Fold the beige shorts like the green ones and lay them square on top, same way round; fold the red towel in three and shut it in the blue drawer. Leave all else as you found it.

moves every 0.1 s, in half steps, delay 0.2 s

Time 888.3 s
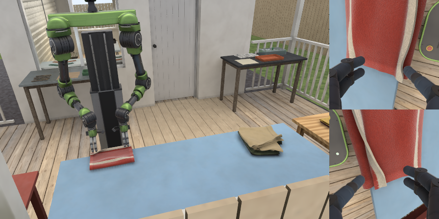C527 R367746594510590458520457412068t500456646i512542647m488542647e311660662 L421746606509590458479543588068t500543645i512458647m488458647e452661689

R512512482537500508500t500498500i500503500m500503500 L497512477537500508500t500502500i500498500m500497500
R510516482537500508500t500498500m500502500 L499516475537500508500i500498500m500498500
R510518484537500510500 L499520479537500508500
R507520489531500509500 L499522485531500507500t500501500
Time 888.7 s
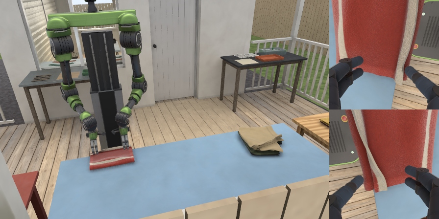C527 R369747593506596474522473406072t500455646i512544647m488544647e321663655 L420747604506596474478527594073t500546645i512456647m488456647e445664679

R504522493525500508500 L500522492525500506500
R500520498518500504500 L501520496520500504500
R500516500514500503500 L500516500514500503500
R500510502
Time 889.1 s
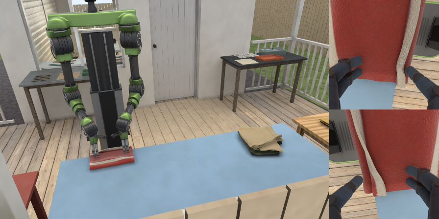C527 R370751590501600494523494403075t500453646i512546647m488546647e329665645 L420751601501600493477507597076t500547645i512454647m488454647e441665667

hold
hold
hold
hold
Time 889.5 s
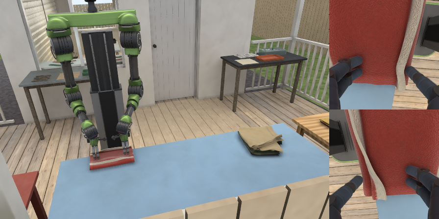C527 R370753590500600500523500403075t500453646i512546647m488546647e331665641 L420753601500600499477501597076t500547645i512454647m488454647e440665663

R499500504 L499500504
R498500508 L498500508
R497500512 L497500512
R496498516 L498500516
R496498520 L496498520
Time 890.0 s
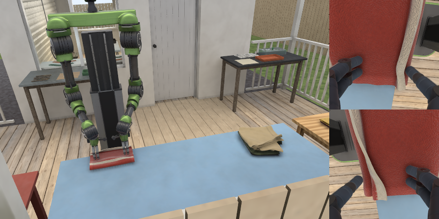C527 R370753591500600500523500403075t500453646i512546647m488546647e331665641 L420753601500600499477501597076t500547645i512454647m488454647e440665663

R495498521 L495498523
R495500523 L494498525
R495500523 L494500525
R494500525 L494500525
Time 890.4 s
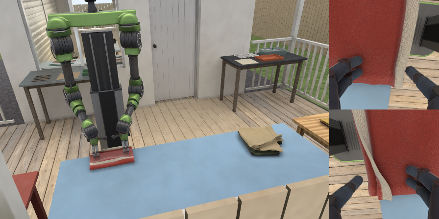C527 R369753593500600500523500403075t500453646i512546647m488546647e330665643 L419753604500600499477501597076t500547645i512454647m488454647e441665665

R494498525 L494500525
R494498525 L494498525
R494500525 L494498527502500500500
R494500525 L494498525
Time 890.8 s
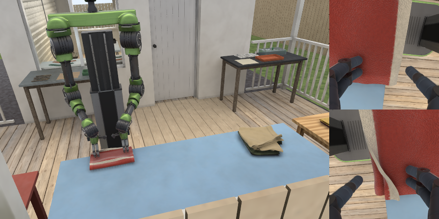C527 R369753597500600500523500403075t500453646i512546647m488546647e328665646 L418753608500600499477501597076t500547645i512454647m488454647e441665668

R494500525 L494498525
R495498523 L495500523
R495500521 L495500521
R496500518 L496500518
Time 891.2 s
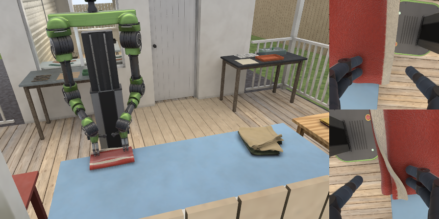C527 R368753600500600500523500403075t500453646i512546647m488546647e326665648 L418753611500600500477500597076t500547645i512454647m488454647e442665671

R497500514 L497500514
hold
hold
hold
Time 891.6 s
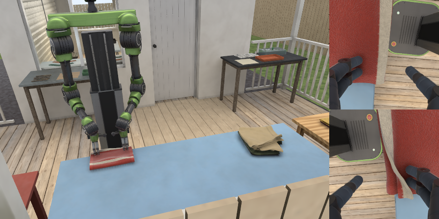C527 R367753603500600500523500403075t500453646i512546647m488546647e324664650 L417753614500600500477500597076t500547645i512454647m488454647e443665673

hold
R496498501
R494498501500502498500
R489498502
R485500501
R483500502
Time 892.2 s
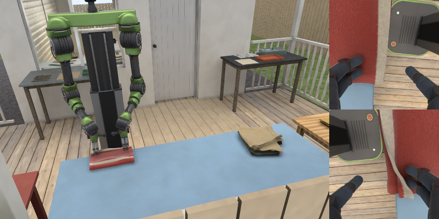C527 R367753603500600500523500403075t500453646i512546647m488546647e324664650 L417753614500600500477500597076t500547645i512454647m488454647e443665673

R479500503
R478498505
R479498510
R481498512
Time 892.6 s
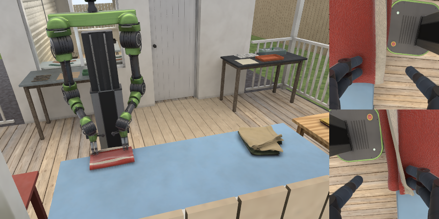C527 R365753603501600500522500402075t500453646i512546647m488546647e324664652 L417753614500600500477500597076t500547645i512454647m488454647e443665673

R482500516
R483500519
R485500519
R487500522
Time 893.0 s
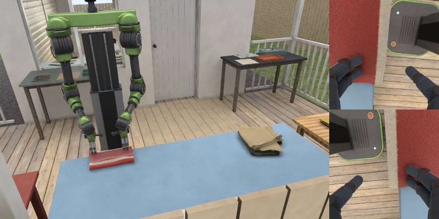C527 R362753604501600500522500402075t500453646i512546647m488546647e323663654 L417753614500600500477500597076t500547645i512454647m488454647e443665673

R487500522
R489500520
R492498519
R494498515
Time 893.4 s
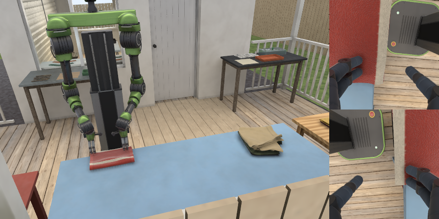C527 R359753608500600500522500402075t500453646i512546647m488546647e321663657 L417753614500600500477500597076t500547645i512454647m488454647e443665673

R497500514
hold
hold
hold
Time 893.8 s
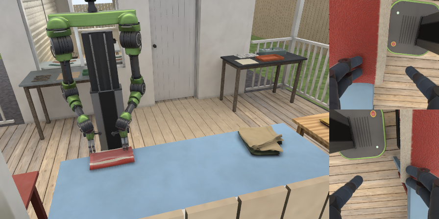C527 R358753610500600500522500402075t500453646i512546647m488546647e319662659 L417753614500600500477500597076t500547645i512454647m488454647e443665673

hold
R500492502496500499500 L502492502496500499500
R500484502492500498500 L501482504490500498500
R500474502486498497500 L501472504485500494500
R501468504480498496500 L503464505479500493500t500499500i500501500m500501500
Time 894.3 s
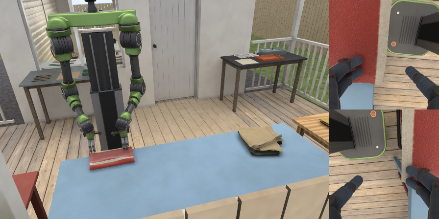C527 R358753610501600499522499402075t500453646i512546647m488546647e319662660 L417753614500600500477500597076t500547645i512454647m488454647e443665674

R503468505473498494500t500503500i500497500m500497500 L505462505473500492500
R505472505467500492500 L509460506467500492500t500497500i500503500m500503500
R508478502463500492500t500505500i500496500m500496500 L516464504463500492500t500495500i500504500m500504500
R510482500459500491500t500512498i500491499m500490499 L520466501459500491500t500497500
